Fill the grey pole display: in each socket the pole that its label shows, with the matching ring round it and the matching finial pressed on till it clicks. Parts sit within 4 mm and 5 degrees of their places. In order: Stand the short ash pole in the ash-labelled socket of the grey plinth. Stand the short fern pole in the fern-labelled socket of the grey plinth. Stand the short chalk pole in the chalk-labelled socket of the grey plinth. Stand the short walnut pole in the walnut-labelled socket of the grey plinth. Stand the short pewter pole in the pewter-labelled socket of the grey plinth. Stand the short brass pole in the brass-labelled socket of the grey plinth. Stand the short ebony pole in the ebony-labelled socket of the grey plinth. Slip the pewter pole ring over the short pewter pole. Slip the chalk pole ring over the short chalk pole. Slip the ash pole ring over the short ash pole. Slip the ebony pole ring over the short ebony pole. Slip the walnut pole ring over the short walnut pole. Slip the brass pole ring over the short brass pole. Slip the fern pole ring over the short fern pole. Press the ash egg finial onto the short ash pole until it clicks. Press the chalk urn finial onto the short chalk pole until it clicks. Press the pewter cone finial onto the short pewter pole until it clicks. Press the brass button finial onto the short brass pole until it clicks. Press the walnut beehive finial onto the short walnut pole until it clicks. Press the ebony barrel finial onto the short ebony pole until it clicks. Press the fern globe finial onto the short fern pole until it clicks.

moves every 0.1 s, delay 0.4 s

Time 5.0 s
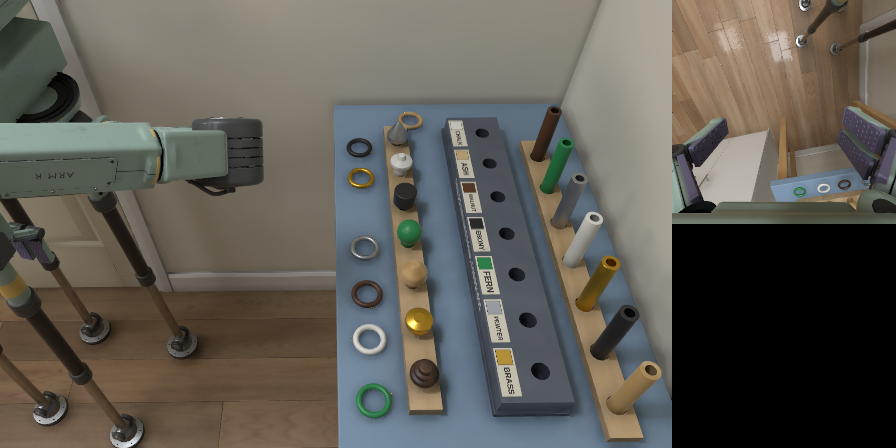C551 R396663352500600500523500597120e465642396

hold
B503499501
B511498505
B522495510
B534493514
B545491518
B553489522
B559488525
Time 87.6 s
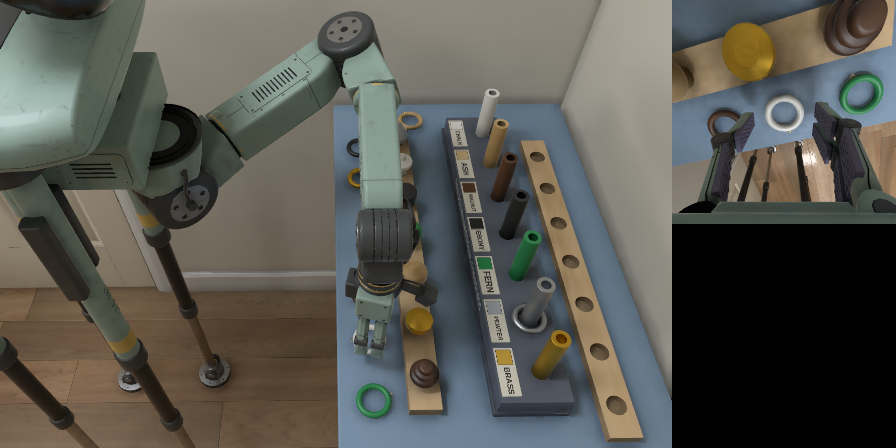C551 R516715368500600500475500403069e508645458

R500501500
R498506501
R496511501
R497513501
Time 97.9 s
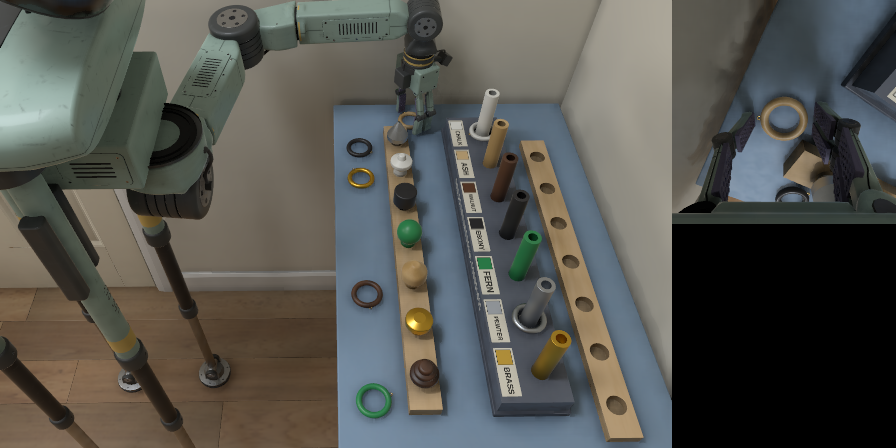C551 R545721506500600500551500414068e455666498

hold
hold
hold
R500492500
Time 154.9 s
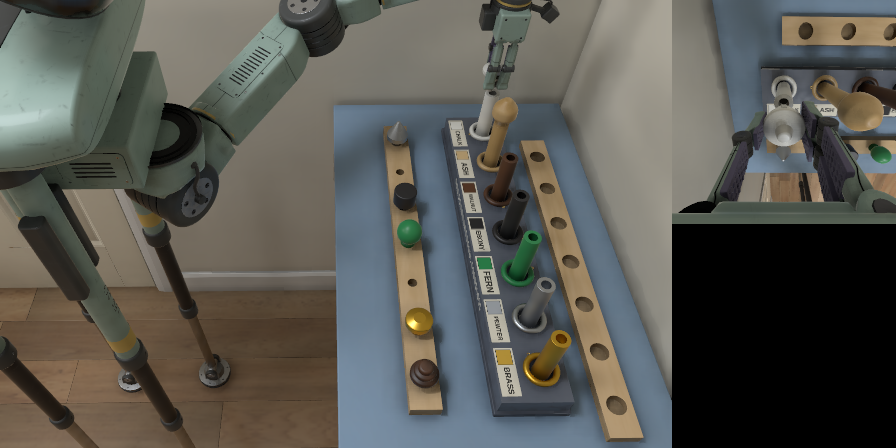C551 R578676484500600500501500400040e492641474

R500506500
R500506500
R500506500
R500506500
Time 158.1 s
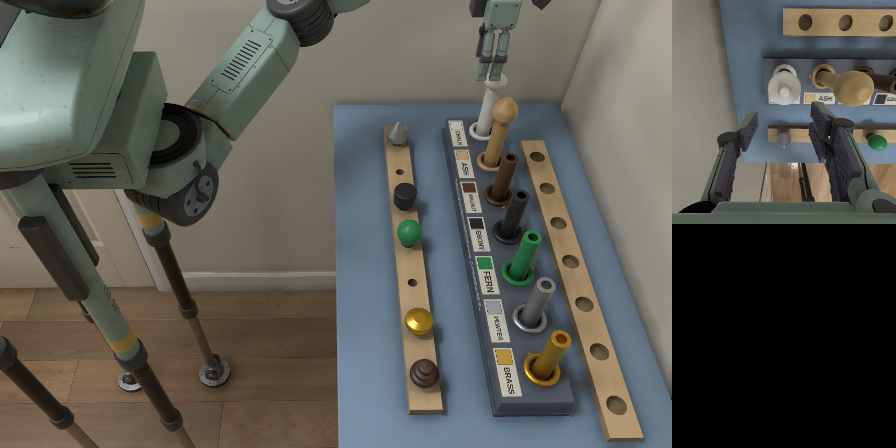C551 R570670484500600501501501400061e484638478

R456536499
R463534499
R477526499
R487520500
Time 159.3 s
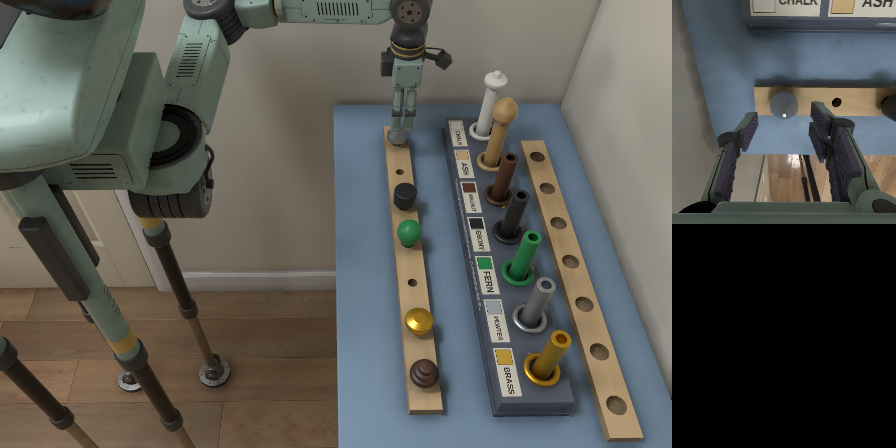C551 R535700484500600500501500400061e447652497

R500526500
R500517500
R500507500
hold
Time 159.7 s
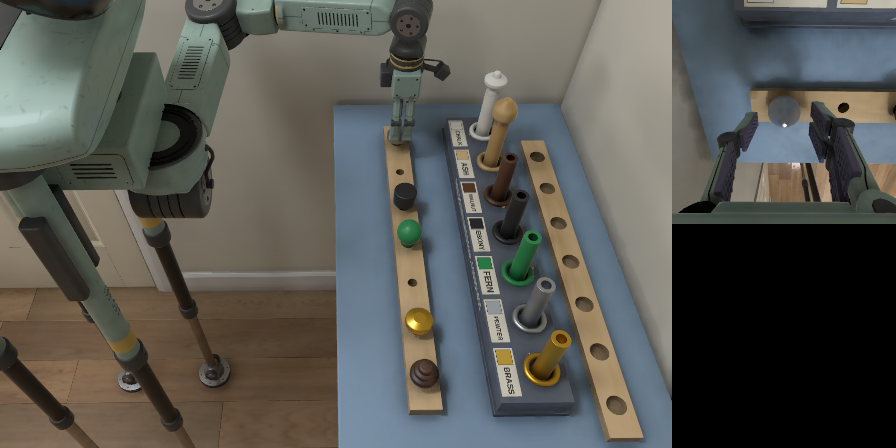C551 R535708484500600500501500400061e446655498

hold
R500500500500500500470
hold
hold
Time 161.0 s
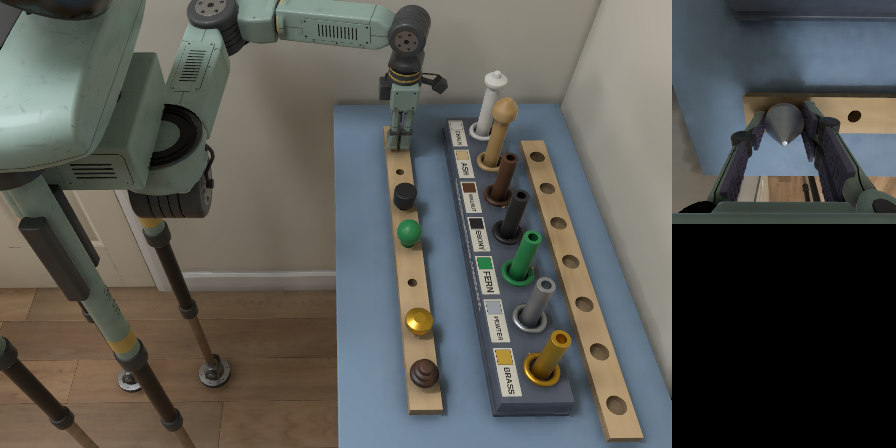C551 R535714484500600500501500400041e446659499

R500492500
R500482499
R502472494
R505468486
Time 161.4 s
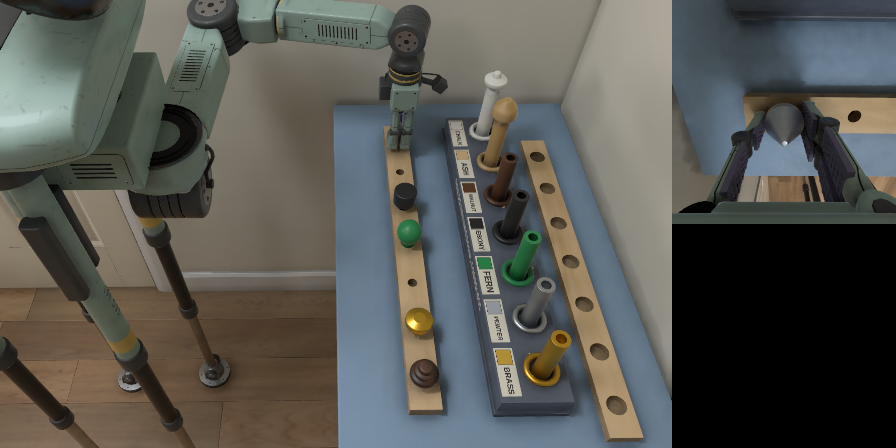C551 R535714484500600500501500400041e446659499

R511469472
R516474459
R520478451
R521482448
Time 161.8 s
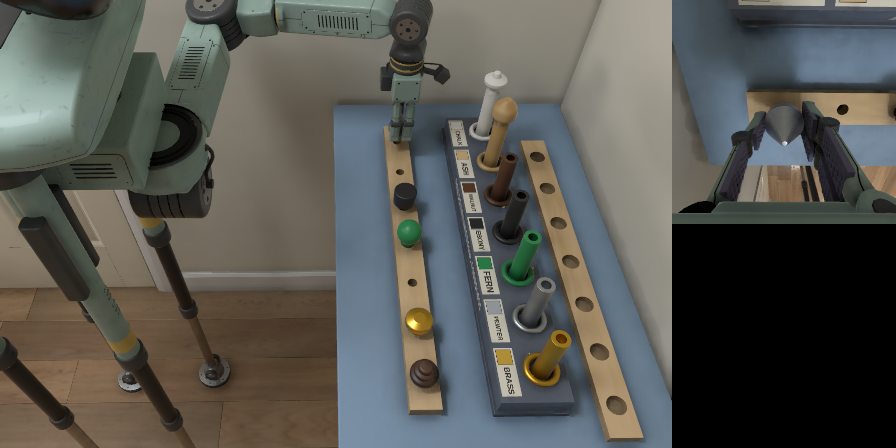C551 R535708483500600500501500400041e446656498

R520485449
R521486447
R521486447
R521487447
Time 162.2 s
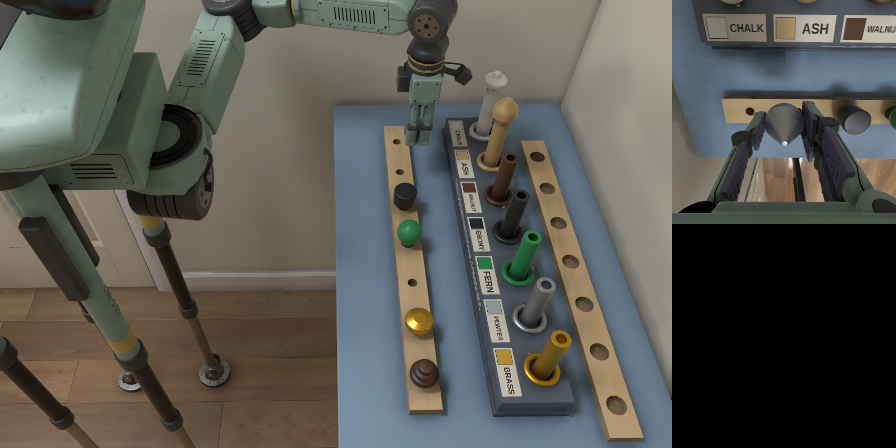C551 R541696468500600500501500400041e456648495

R520487448
R520487449
R521487448
R521487448
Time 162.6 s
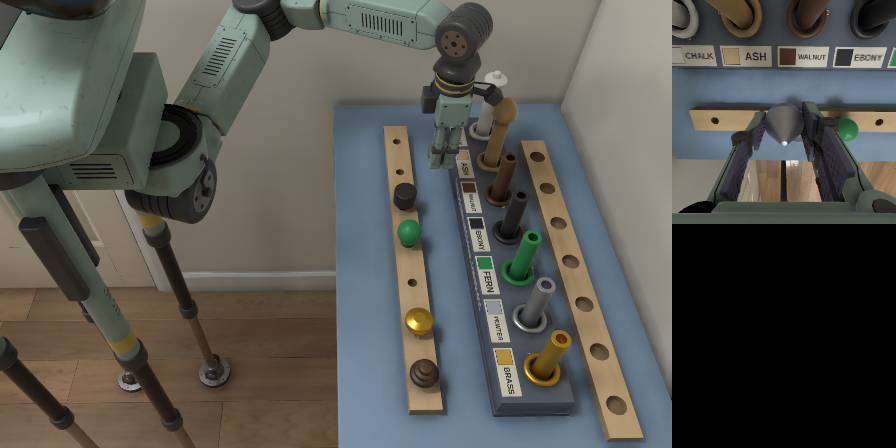C551 R549690446499600500501500400041e471643488

R521487448
R521487448
R520487448
R520487448
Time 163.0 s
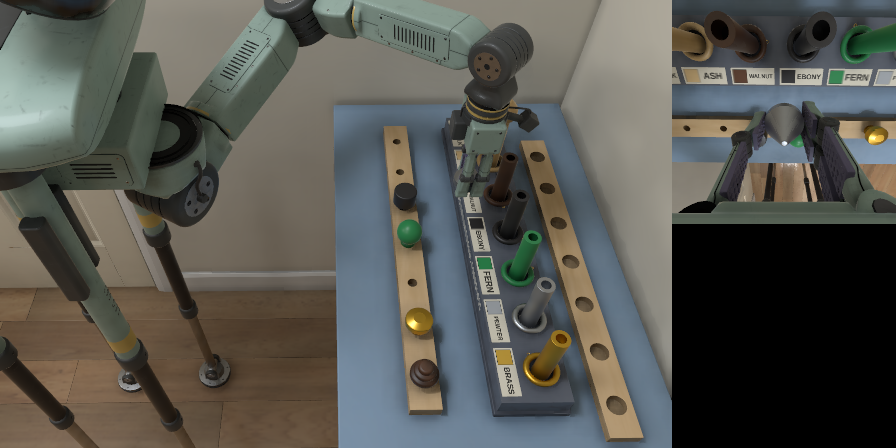C551 R559684422499600500501500400041e486638477

R521487447
R520489449
R519492451
R518495457
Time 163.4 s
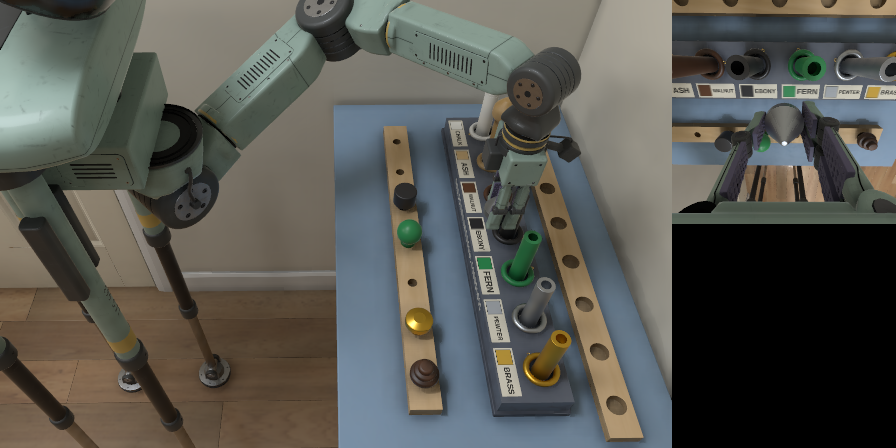C551 R567679400499600500501500400041e500634462

R513500468
R508504481
R504504493
hold
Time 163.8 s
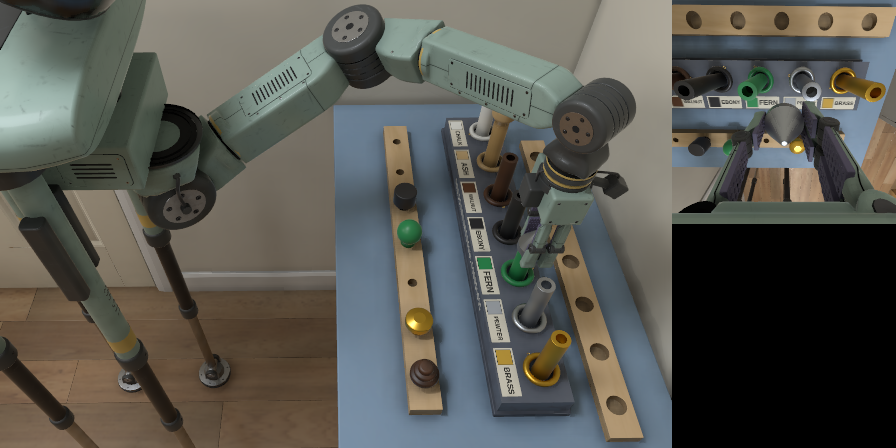C551 R575675379499600500501500400041e511633442

hold
hold
R501500500
R503501500
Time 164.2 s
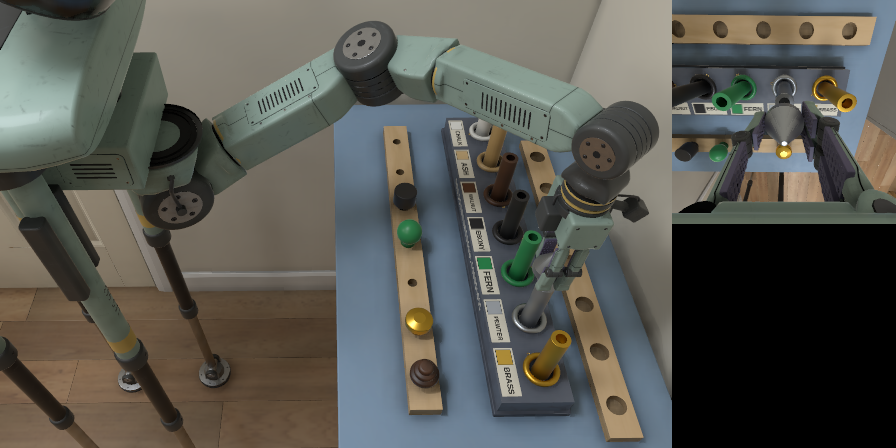C551 R578676372500600500501500400041e515634433

R505503500
R505503500
R504503500
R502504500
R501505500
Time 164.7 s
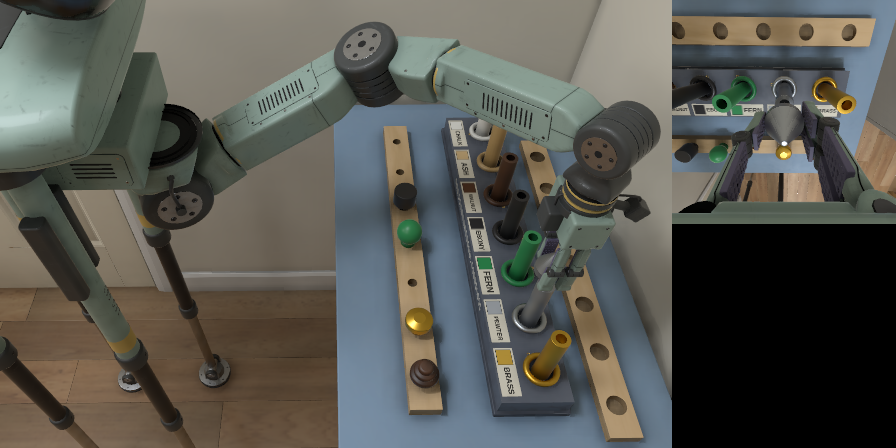C551 R579676372500600500501500400041e515634433

R500506500
R500506500
R500506500
R500506500
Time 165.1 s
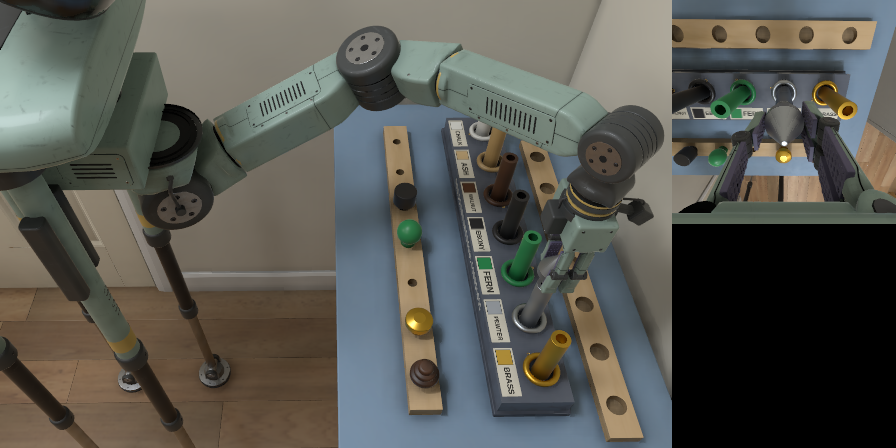C551 R580678372500600500501500400041e516635432

R500506500
R500506500
R500506500
R500506500
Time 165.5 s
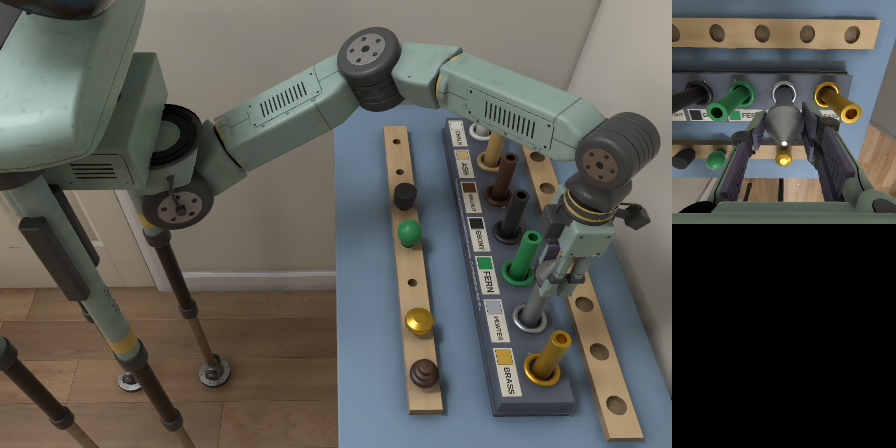C551 R580680372500600500501500400041e516636433

R500509500
R501511500
R501513500
hold
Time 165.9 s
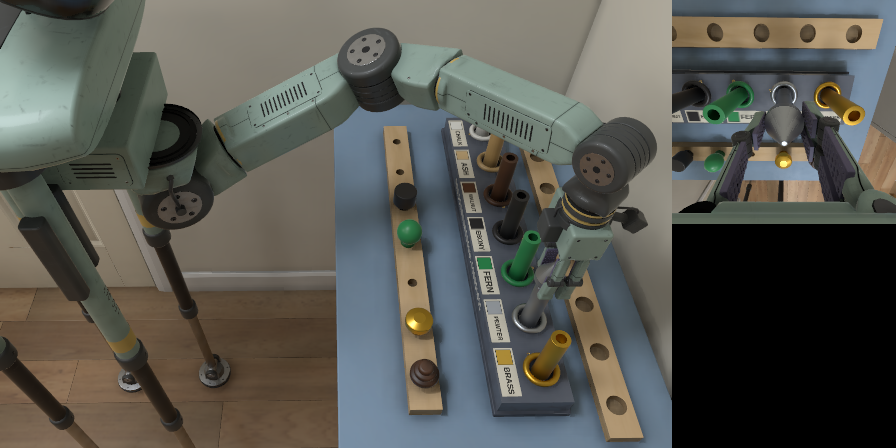C551 R580682372500600500501500400041e516637433

hold
R501511500500500500520
R501506500
R501499500
R500490500
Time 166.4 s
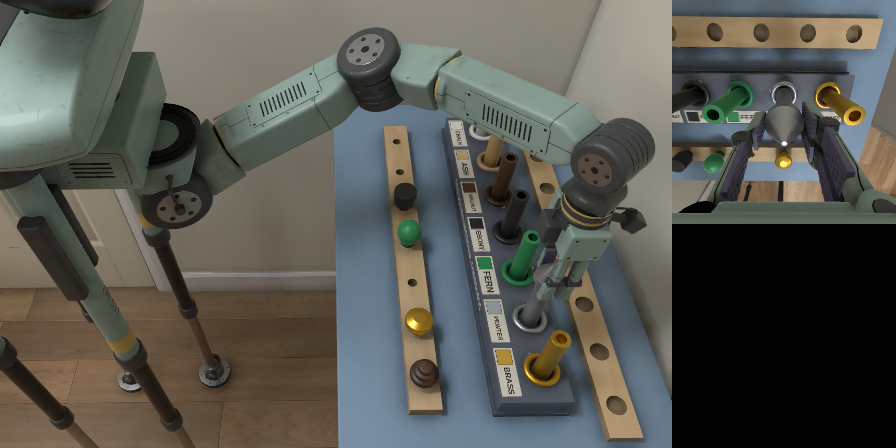C551 R580682372500600500501500400041e516637433

hold
hold
hold
hold
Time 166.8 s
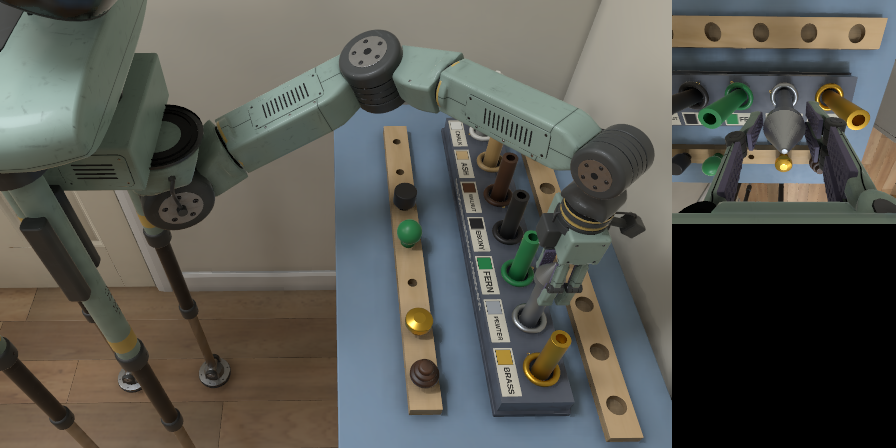C551 R581683372500600500501500400054e516637434

hold
R500493500
R500484500
R499470500
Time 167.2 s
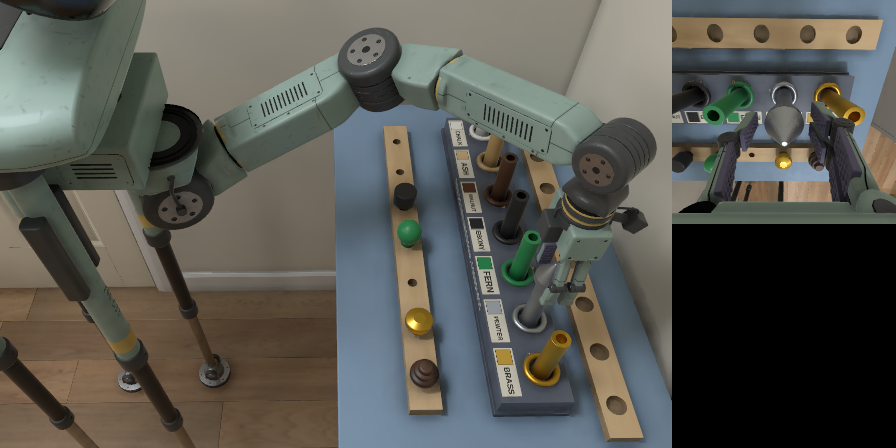C551 R580682372500600500501500400061e516637433

R496464500
R487472500
R477487500
R467507500
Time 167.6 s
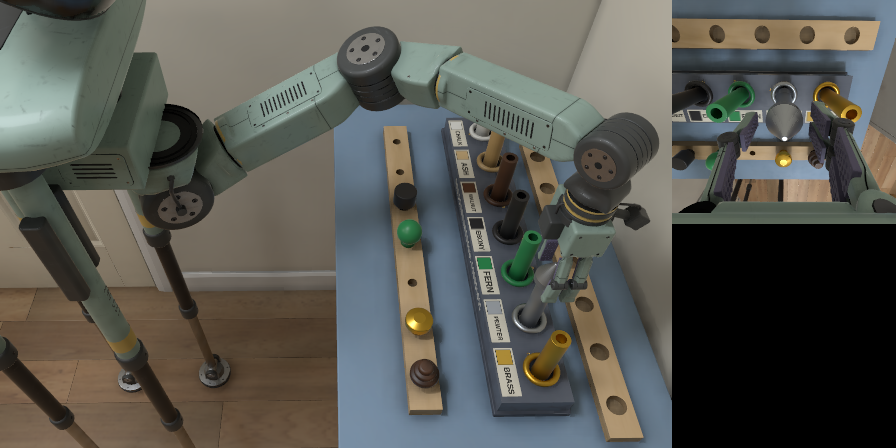C551 R580679372500600500501500400061e516635433

R460521499e491503531
R456530499500500501500e495515533
R454531499e497521531
R454531499e495518528
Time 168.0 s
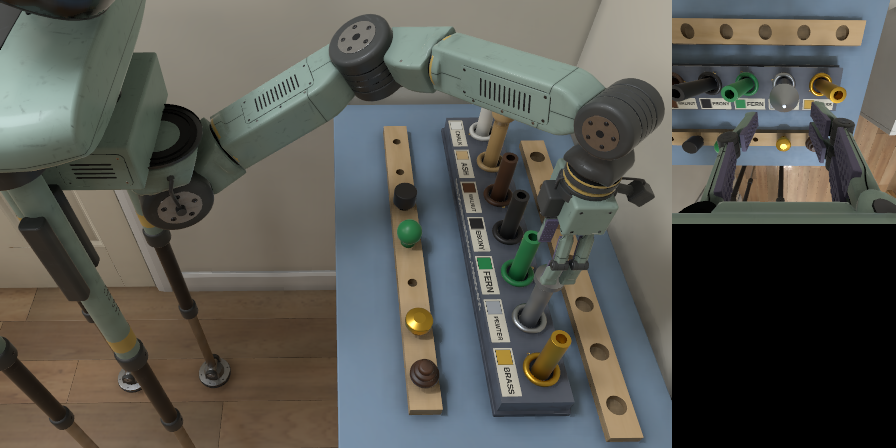C551 R575668372501600500501500400061e513630433

R455531499e493512523
R456534499
R462536499
R472540500
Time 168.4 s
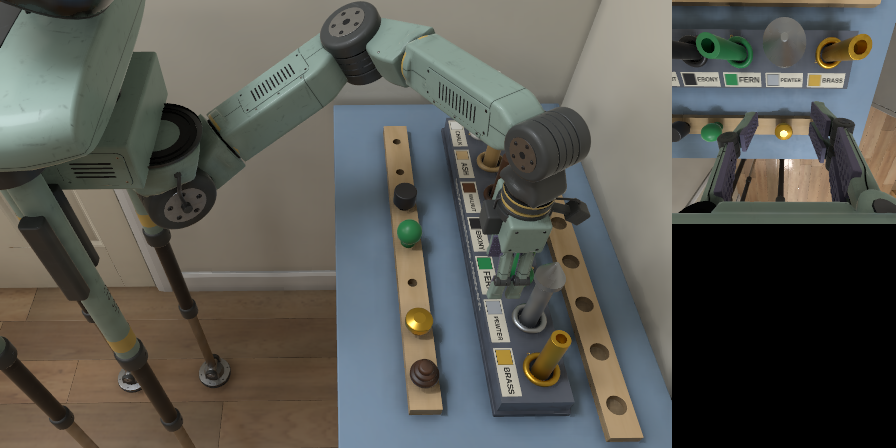C551 R558678371501600500501500400061e510634446

R484540500
R493530500
R497520500
R500508500
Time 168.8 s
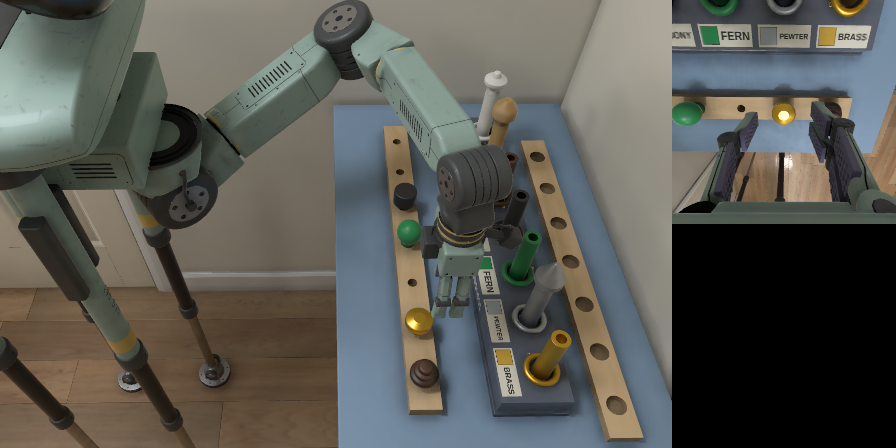C551 R540692371501600500501500400061e507638455

R500503500
hold
hold
R499505500
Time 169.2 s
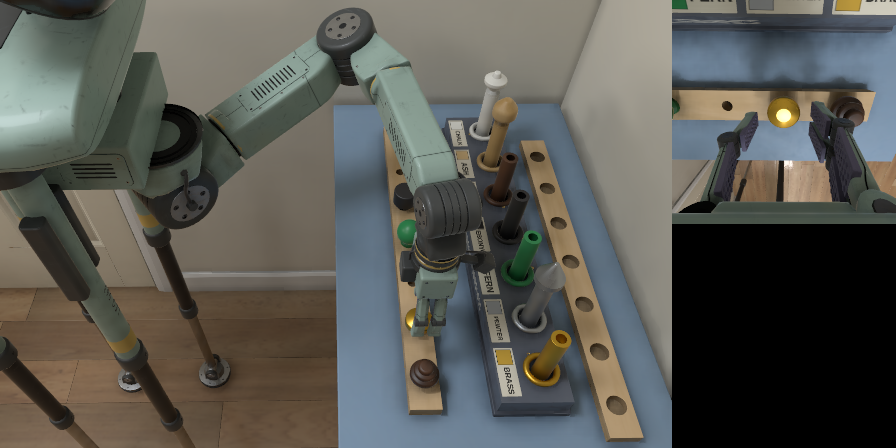C551 R536705371500600500501500400061e508643457

R498511501
R498517501
R500519500
R500516500
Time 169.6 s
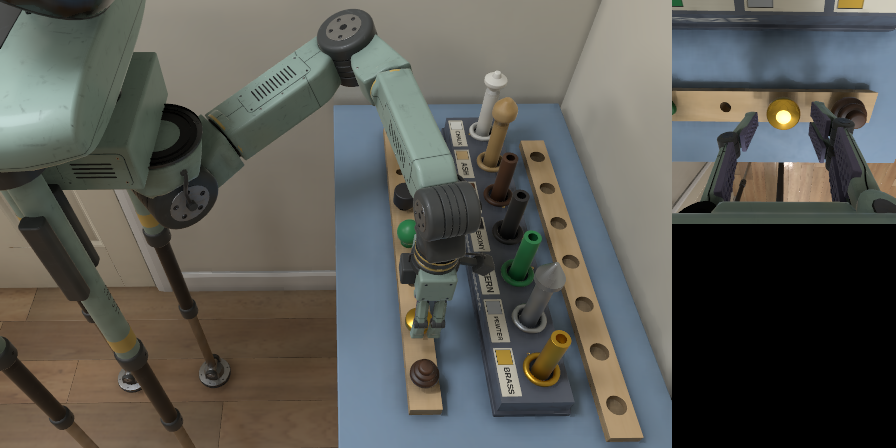C551 R536705371500600500501500400061e508644457

R500510500
R500505500
hold
hold
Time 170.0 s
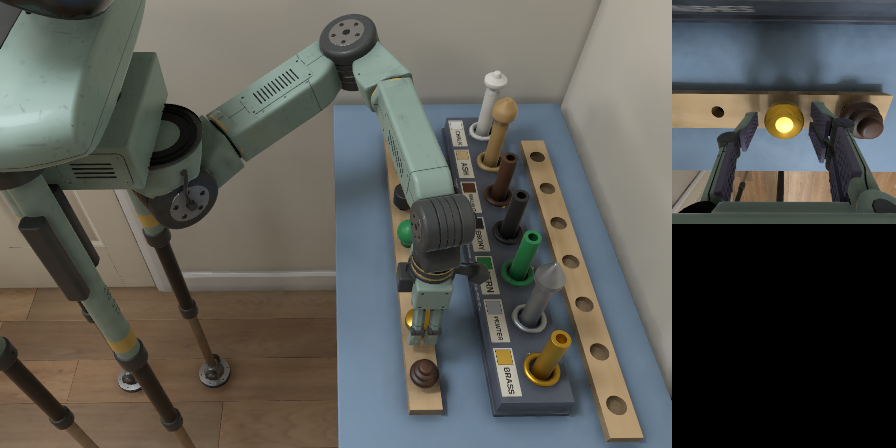C551 R535713371500600500501500400061e509646458

R500499500500500500470
hold
hold
hold
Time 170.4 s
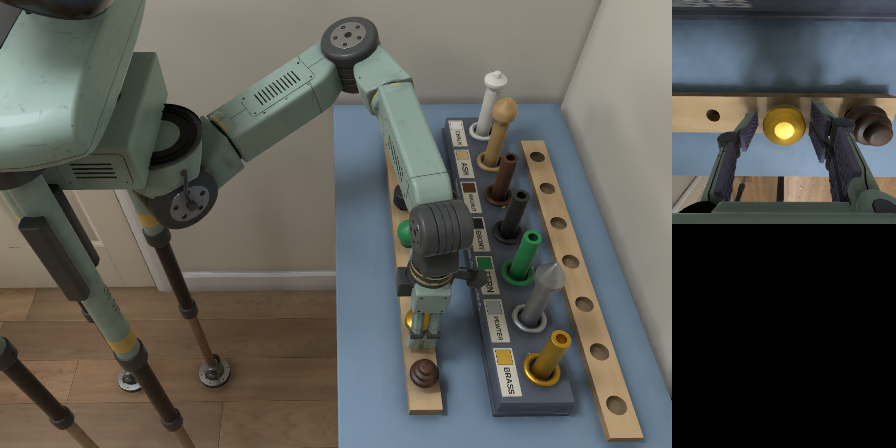C551 R535715371500600500501500400061e509647458

hold
hold
hold
hold
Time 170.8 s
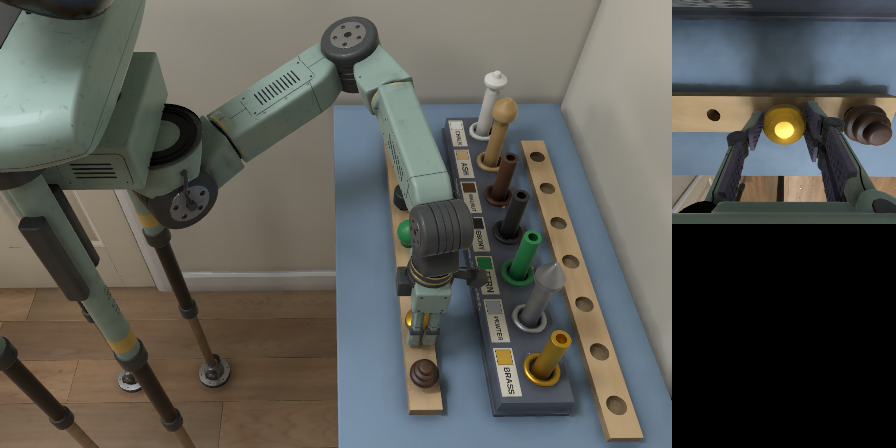C551 R535714371500600500501500400044e509647458

hold
hold
R500492500
R501483500
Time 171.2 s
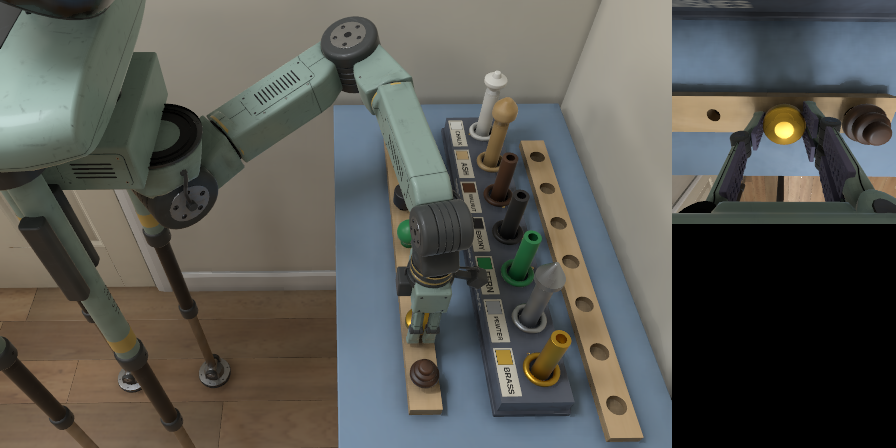C551 R535714371500600500501500400043e509647458

R506473498
R513467495
R526465491
R537466487
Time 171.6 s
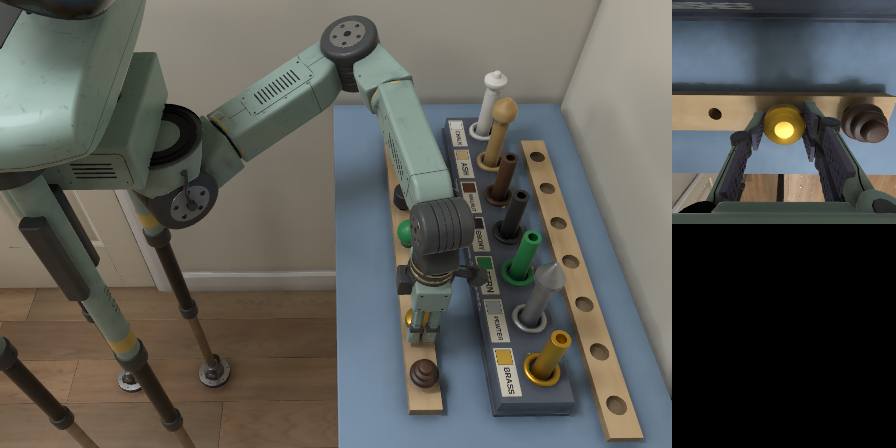C551 R535712371500600500501500400043e509647458

R543468485
R543469484
R539472483
R534475483
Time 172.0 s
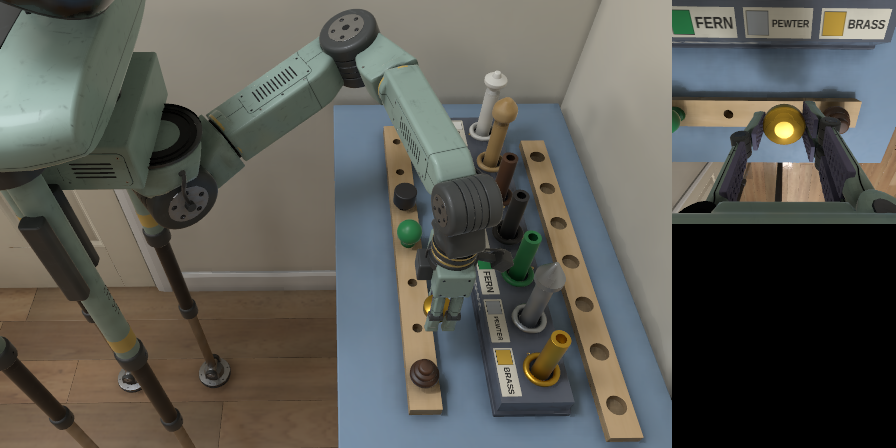C551 R541701369500600500501500400043e509642454

R532475480
R532473476
R532475475
R531481478
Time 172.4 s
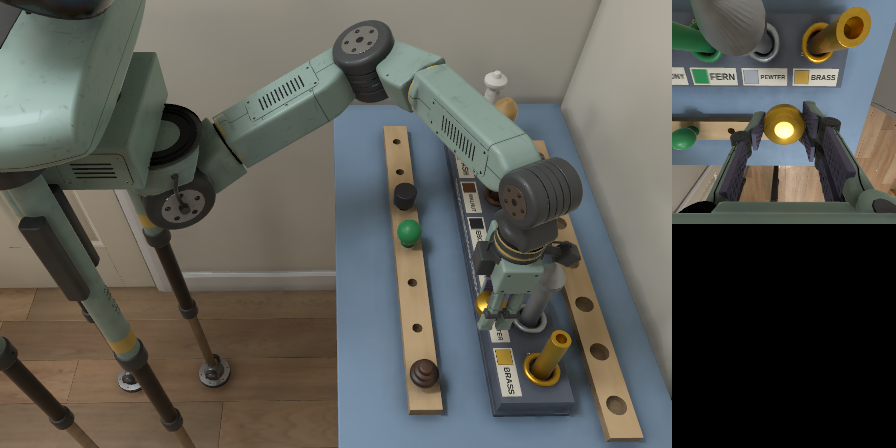C551 R558688363499600500501500400042e514638441

R524491485
R514501491
R506504496
hold
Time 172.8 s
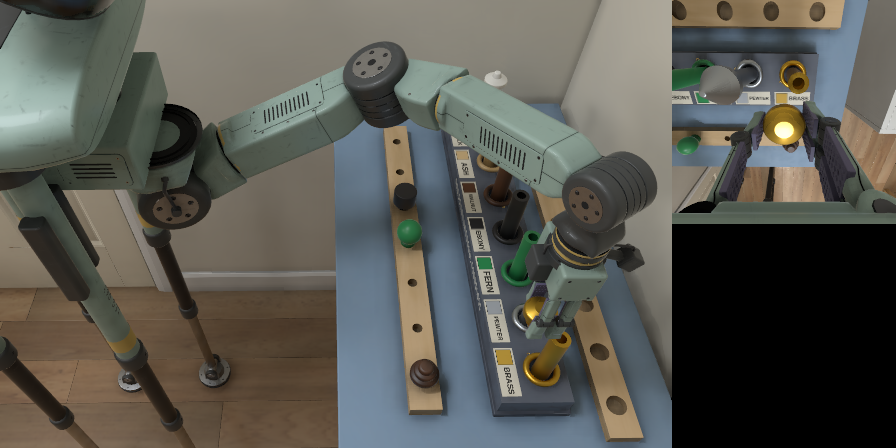C551 R573676352499600500501500400042e518636424

hold
hold
R502501500
R504502500
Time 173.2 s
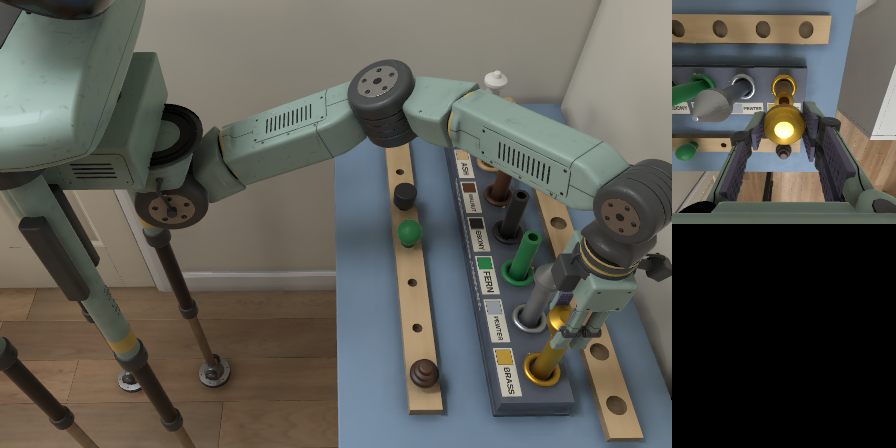C551 R578675349500600500501500400042e520637414

R505502501
R505502501
R505502500
R503504500
R501505500
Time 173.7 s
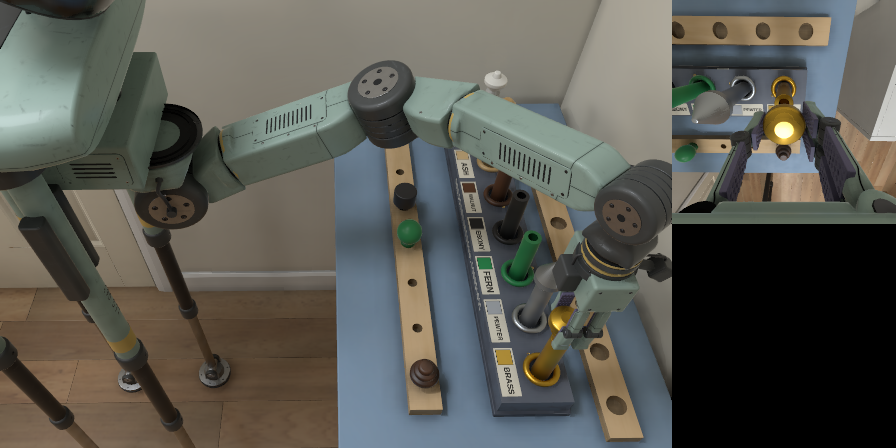C551 R579676349500600500501500400042e520637414

R500506500
R500506500
R500506500
R500506500
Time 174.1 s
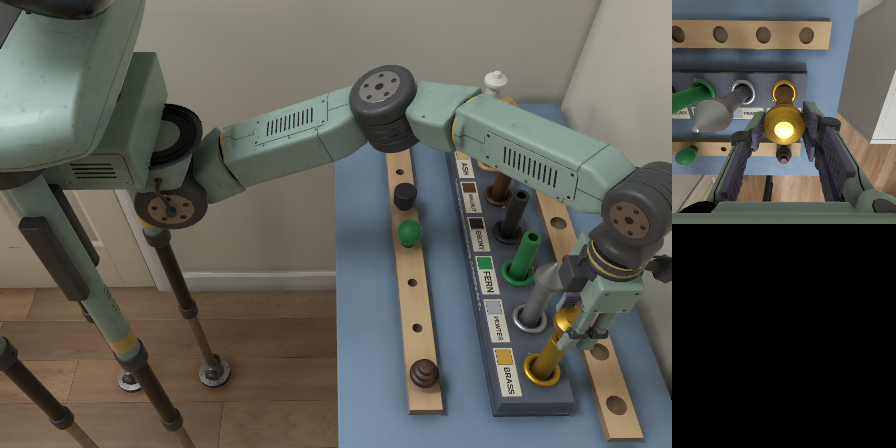C551 R580677349500600500501500400042e520638413

R500506500
R500506500
R500506500
R500506500
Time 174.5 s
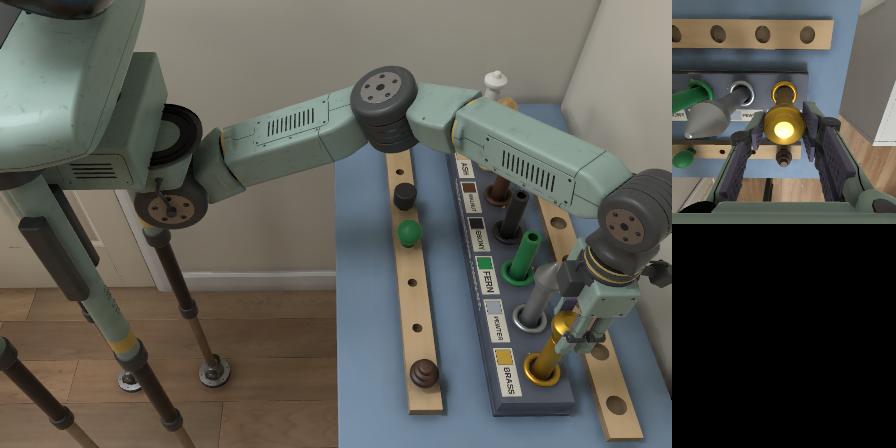C551 R580679349500600500501500400042e521639414

R500508500
R501510500
R501512500
hold
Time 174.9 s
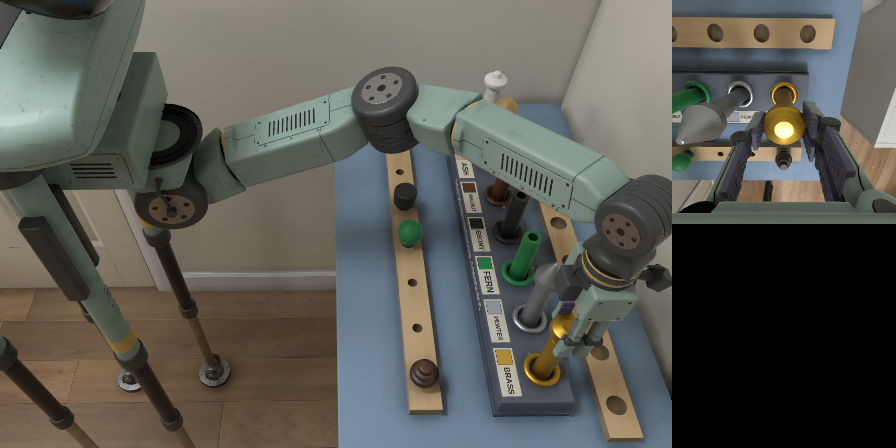C551 R580681349500600500501500400042e521640414

hold
hold
R501506500500500500518
R501501500
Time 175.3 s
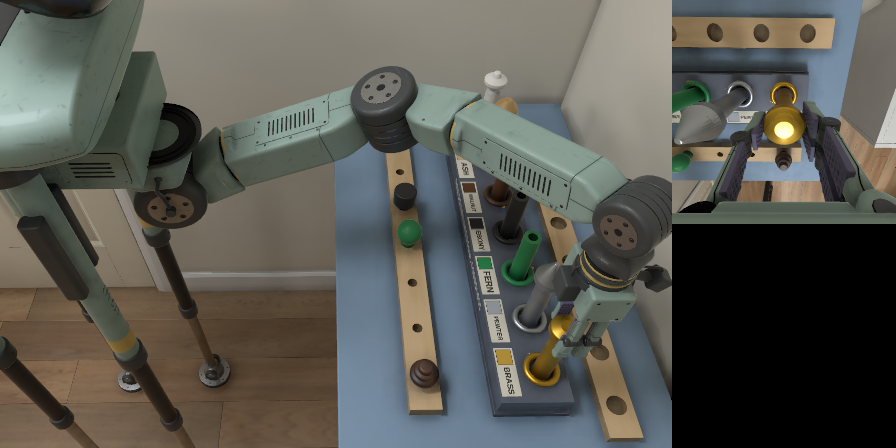C551 R580682349500600500501500400043e521640414

R501500500
R500496501
hold
hold
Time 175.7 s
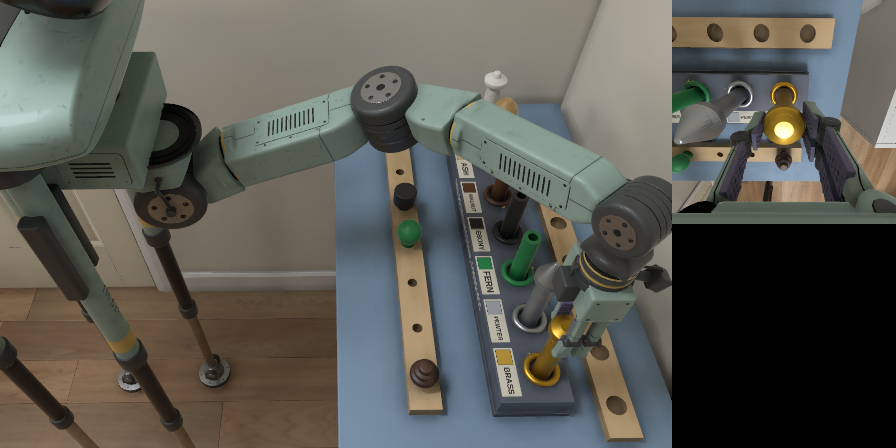C551 R580682349500600500501500400045e521640414

hold
hold
R500492500
R499483499
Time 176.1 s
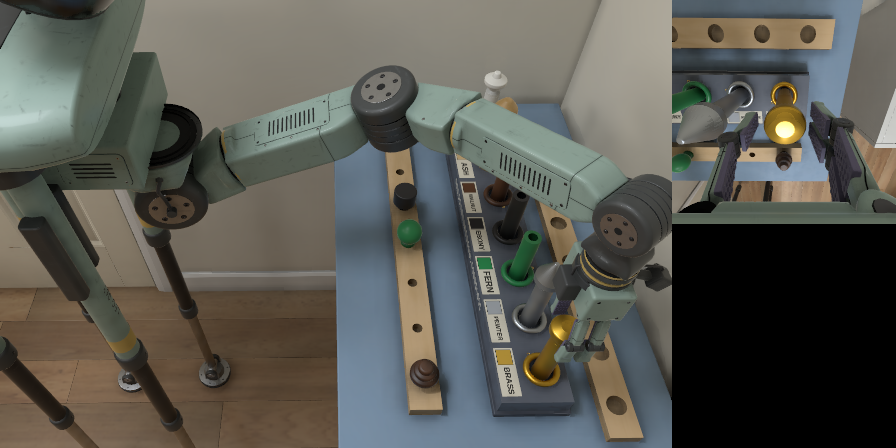C551 R580681349500600500501500400061e521640415

R493472499
R486467500
R477476500
R468493500
R461514499
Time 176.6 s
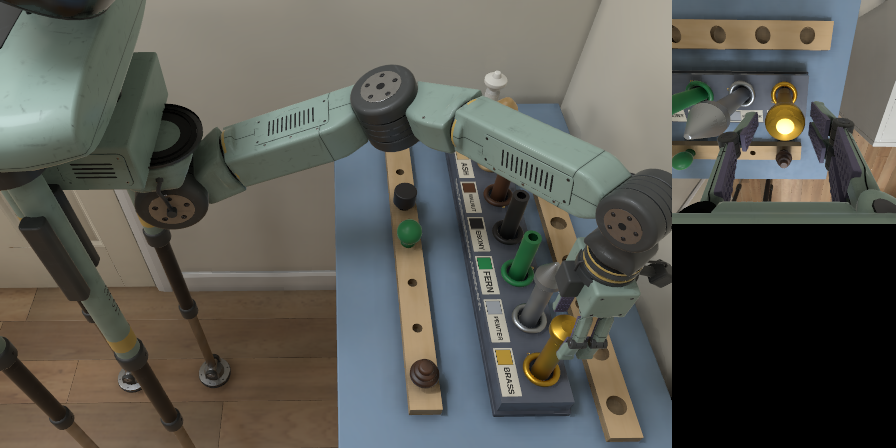C551 R580678349500600500501500400061e520638414

R457527499500500501500e498507532
R456535499
R458538500
R459540500
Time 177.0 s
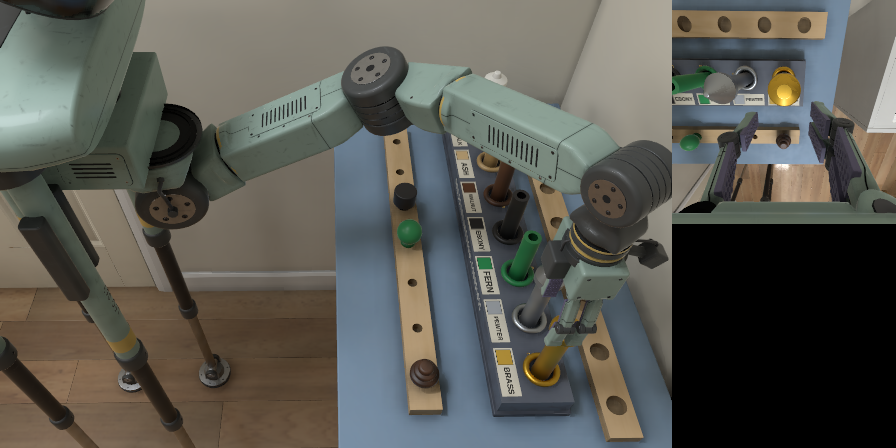C551 R571669349501600500501500400061e517633418

R460541499
R465539499
R470536499
R480527500
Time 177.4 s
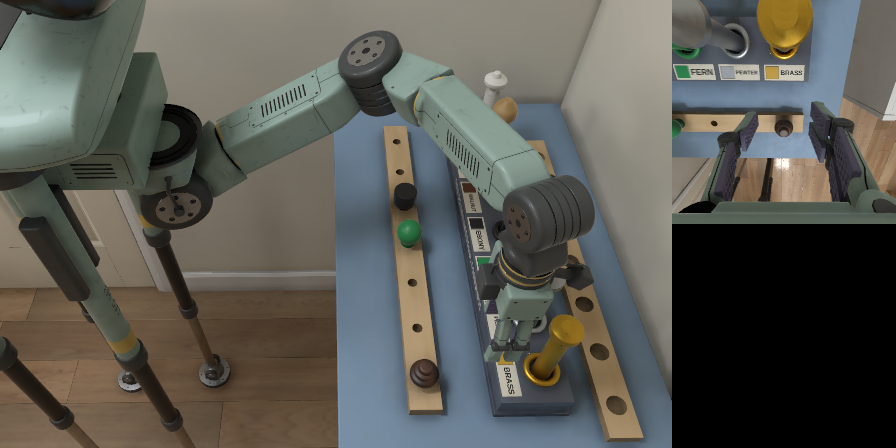C551 R554682349501600500501500400061e517635430

R489517500
R496509500
R499503500
R500500500
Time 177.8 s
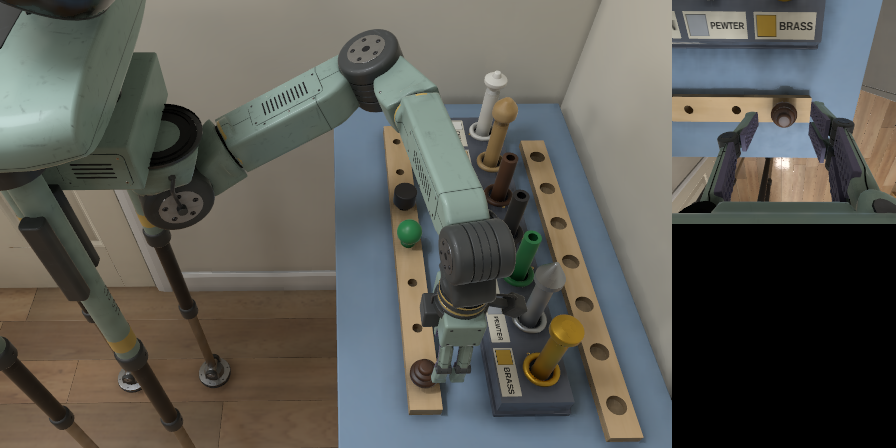C551 R539698349501600500501500400061e517639436

hold
R500501500
R498506500
R496513500
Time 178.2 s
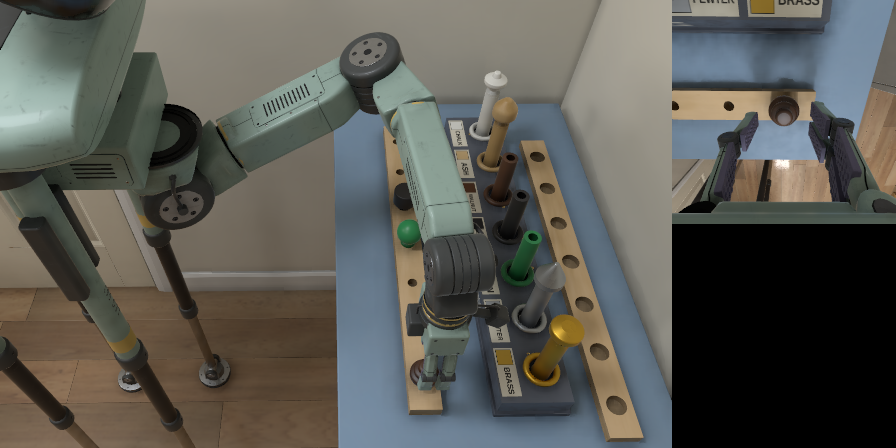C551 R536703349500600500501500400061e517641437

R497521500
R499525500
R500522500
R500514500
R499506500
